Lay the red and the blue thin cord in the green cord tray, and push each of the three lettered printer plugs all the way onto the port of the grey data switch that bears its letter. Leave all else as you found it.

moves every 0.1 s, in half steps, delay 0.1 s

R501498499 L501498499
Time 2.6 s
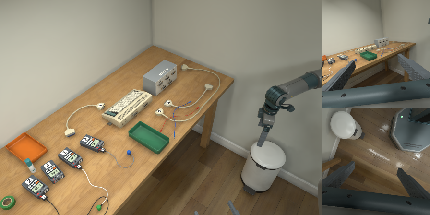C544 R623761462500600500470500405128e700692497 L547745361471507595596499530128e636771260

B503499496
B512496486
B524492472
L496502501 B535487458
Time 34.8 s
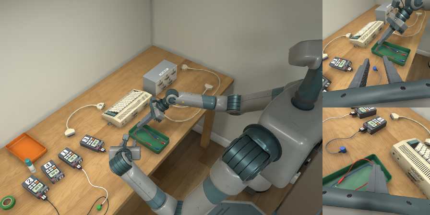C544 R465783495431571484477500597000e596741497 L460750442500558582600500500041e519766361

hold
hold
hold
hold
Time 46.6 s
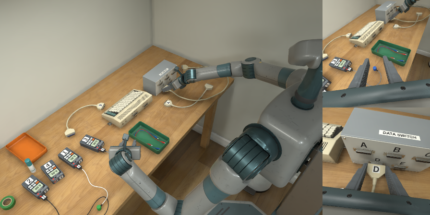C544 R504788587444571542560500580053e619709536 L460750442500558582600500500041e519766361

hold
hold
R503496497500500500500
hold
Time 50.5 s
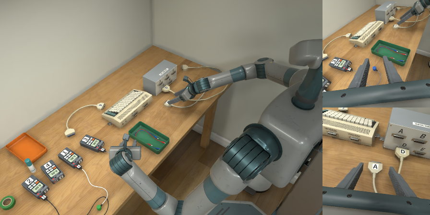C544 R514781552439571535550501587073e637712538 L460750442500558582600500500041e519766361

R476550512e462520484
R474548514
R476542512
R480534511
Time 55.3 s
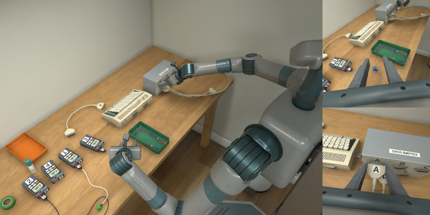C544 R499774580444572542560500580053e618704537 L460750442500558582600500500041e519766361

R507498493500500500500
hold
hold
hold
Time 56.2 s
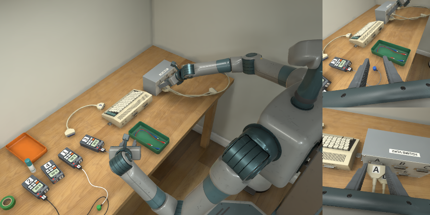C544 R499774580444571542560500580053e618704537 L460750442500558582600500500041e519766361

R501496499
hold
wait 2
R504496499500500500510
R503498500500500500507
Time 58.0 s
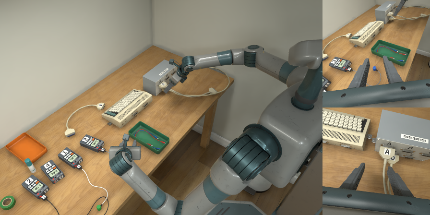C544 R510770560467591523555499584072e615692540 L460750442500558582600500500041e519766361

R529504430475490463504
R529504433476490464500
R528502437478492466500
R523500447481494469500
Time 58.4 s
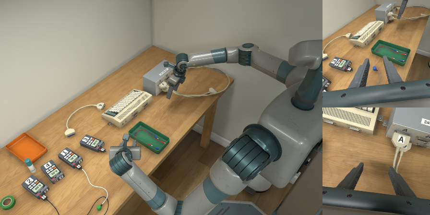C544 R514771549486599509550499587076e607689537 L460750442500558582600500500041e519766361

R518498458485496476500
R513498473490496484500
hold
R506498494
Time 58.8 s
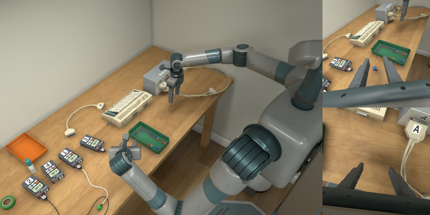C544 R517771542499600500548500588076e601689534 L460750442500558582600500500041e519766361

hold
hold
hold
B502501501
B507502503
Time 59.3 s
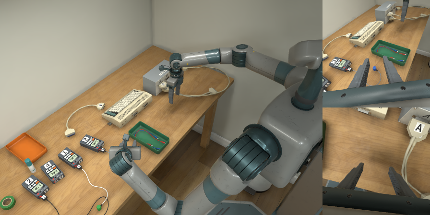C544 R517771542500600500547500588076e600689534 L460750442500558582600500500041e519766361

B515504506
B523507510
R499502501 B530509513
B536511516
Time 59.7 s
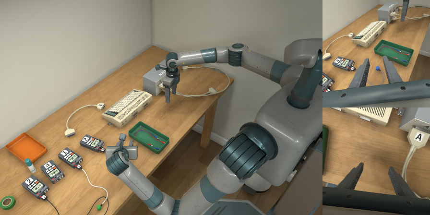C544 R507771544500600500545500589076e588689538 L452749443498558582600500503041e511766363

B541512518
B545514520
B549515522
B552516523
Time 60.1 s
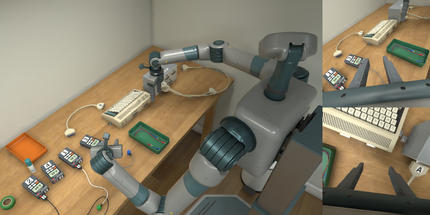C544 R482771547500600500540500592076e562689547 L433750443493558581600500508041e496766367

B554517524
B555517525
B555517524
B553516523
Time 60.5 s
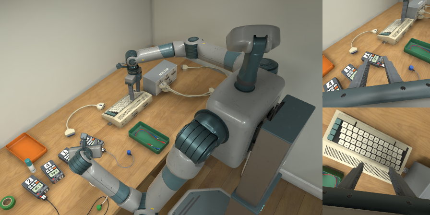C544 R449771549500600500533500594076e529689555 L408750442487558581599500516041e476766371

B550515522
B547514521
B543513519
B537512517
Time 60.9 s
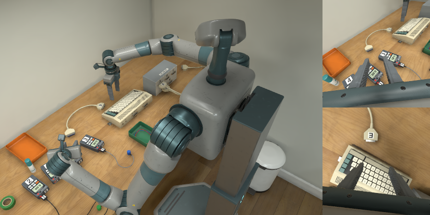C544 R419771550500600500527500596076e500689561 L386750440482558580598500522041e459766373

B531510514
B525507511
B517505508
B510503505
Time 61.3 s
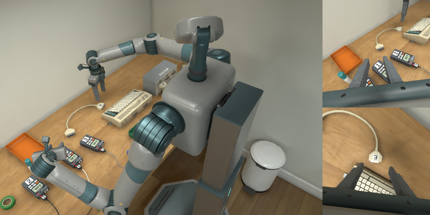C544 R402771548500600500523500597076e484689563 L372750437479558579597500526041e450766374

hold
hold
hold
hold
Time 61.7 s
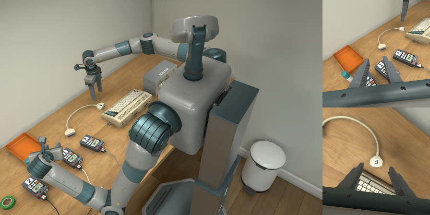C544 R400771548500600500522500597076e483689563 L371750437478558579596500527041e449766374

hold
R503522500500500500497
R506548500500500500494
R508578500
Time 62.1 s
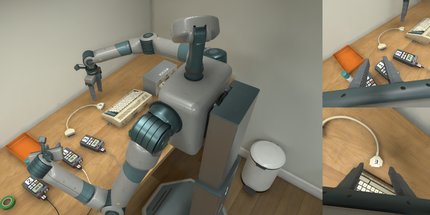C544 R400773548500600500522500597070e483691562 L371750437478558579596500527041e449766374

R508596500500502500500
R507592499
R507578502
R506558500
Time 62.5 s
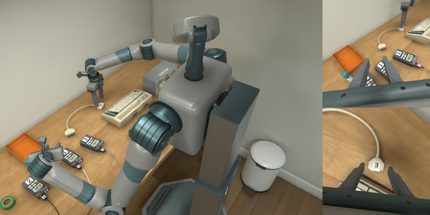C544 R401788548501600500523500597070e482699558 L371750437478558579596500527041e449766374

R504544499501500501497
R504528499
hold
hold
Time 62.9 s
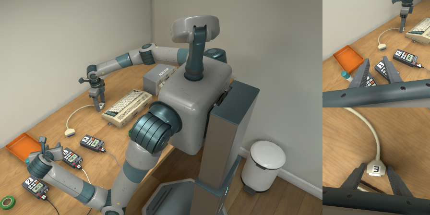C544 R401795548500600500523500597067e482702556 L371750437478558579596500527041e449766374

R501498501500500500460
R503498500500500500460
R503498500500500500490
R503498500500500500490
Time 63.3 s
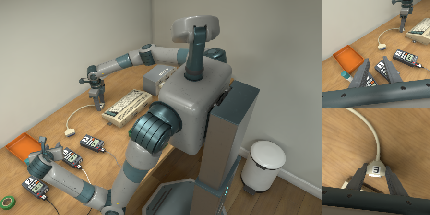C544 R401796548501600500523500597053e482702556 L371750437478558579596500527041e449766374

R503496500500500500490
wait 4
R503474500
R503444500499498501500
R501406501499488501500
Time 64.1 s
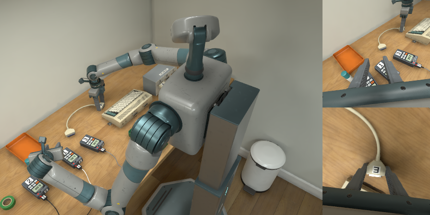C544 R401792548500600500523500597053e482701558 L371750437478558579596500527041e449766374

R503380500500476500500
R501364499500464500500
R504356499500456500500
R504354499499452499500
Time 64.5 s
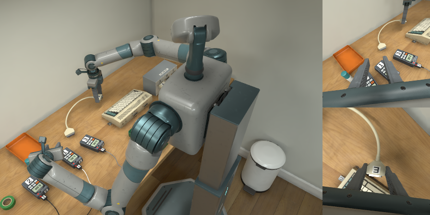C544 R401771548499600500505500600053e484689563 L371750437478558579596500527041e449766374

R503354500499452499500
R503354500499452499500
R503354500499450499500
R503352500500450500500
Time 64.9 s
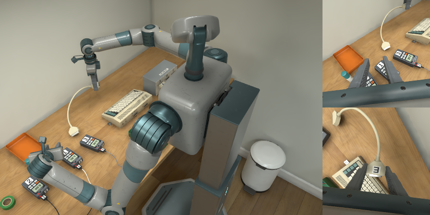C544 R401747548500600500477500597053e484675566 L371750437478558579596500527041e449766374

R506352500500450500500
R510356502500452500500
R517362503499452499500
R530374510499452499500
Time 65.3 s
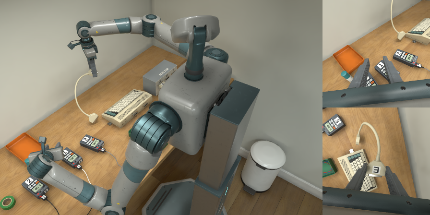C544 R402723548500600500450500587053e485662567 L371750437478558579596500527041e449766374

R545386515499450499500
R563400522500450500500
R580412528500450500500
R594422534499452499500
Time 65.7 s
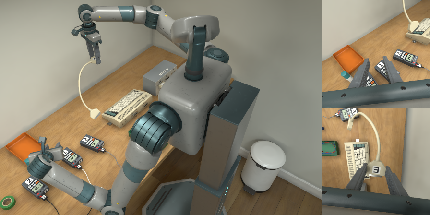C544 R410705552499600501427499568053e492653572 L371750437478558579596500527041e449766374

R601428535499452499500e584450546
R607434538499452499500e593452547
R613440538499450499500e597446542
R617448540499450499500e604456541
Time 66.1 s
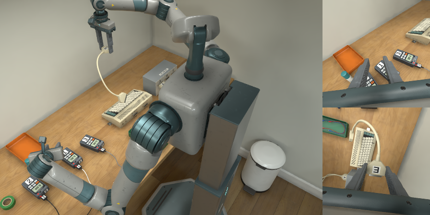C544 R427694558499600501411499545053e508645580 L371750437478558579596500527041e449766374

R621456541499450499500e608470540
R627466544499452499500e613484538
R631476546500452497500e620486534
R635484547500452497500e628494532
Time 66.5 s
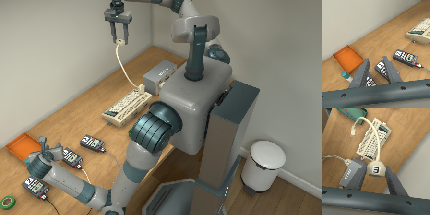C544 R448688565499600501401499517053e528641587 L371750437478558579596500527041e449766374

R639492546499452496500e627506527
R641498547497454497500e627524524
R639500549499454499500e627532519
R639500549499454499500e629534512
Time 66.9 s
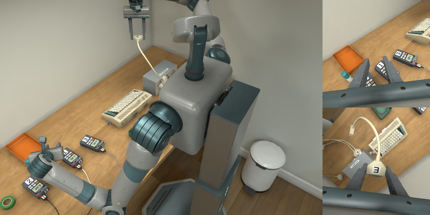C544 R468687572499600500400499493053e545642591 L371750437478558579596500527041e449766374

R639502549500454497500e627534505
R638500547500456497500
R638502547500456497500
R638504547500454497500
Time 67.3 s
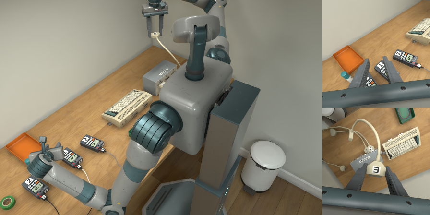C544 R494687582499600500407499463053e574649591 L371750437478558579596500527041e449766374

R637514546500454497500
R628534543500454497500
R615560538500456497500
R593590530501462499500
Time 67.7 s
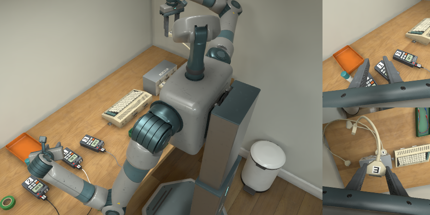C544 R513691589499600500418499442053e589656588 L371750437478558579596500527041e449766374

R569612522501468499500
R545628512501474499500
R530634508500478500500
R521638505500482500500
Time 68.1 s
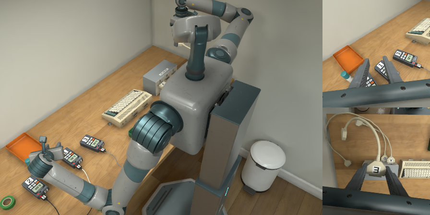C544 R525713593500600500432500427053e607665582 L371750437478558579596500527041e449766374

R517640503500484500500
R514640503501488501500
R510640502501490501500
R504640501
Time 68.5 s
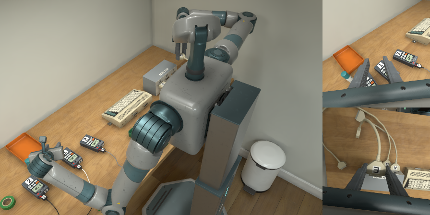C544 R527738594500600499438499422053e611668579 L371750437478558579596500527041e449766374

R501640501503494500500
R497640503
R496640501
R494640503
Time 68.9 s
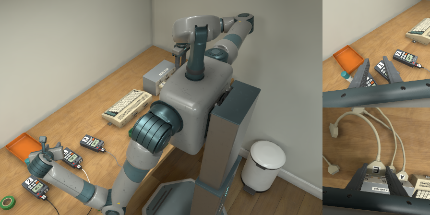C544 R527762595501600500440500420053e607671581 L371750437478558579596500527041e449766374

R494638503e446524527
R489626505e440520527
R480606511e436522526
R471574517
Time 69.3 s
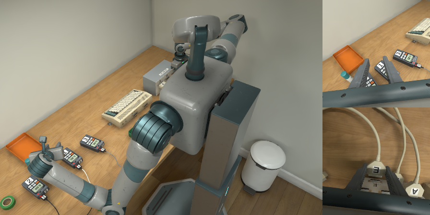C544 R525784596500600500440500420053e598674586 L371750437478558579596500527041e449766374

R467544518
R476520512
R486504505
hold
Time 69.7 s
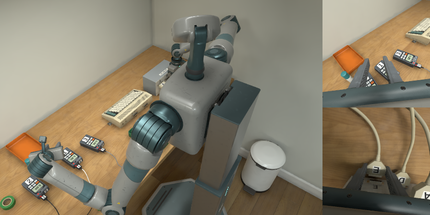C544 R521790599500600500440500420053e592677588 L371750437478558579596500527041e449766374

hold
R500498497
hold
hold
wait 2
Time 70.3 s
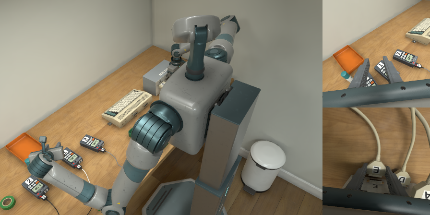C544 R521790599500600500440500420053e591677588 L371750437478558579596500527041e449766374

R500496497
hold
hold
R493496498499500499500
R486496500
R486496500
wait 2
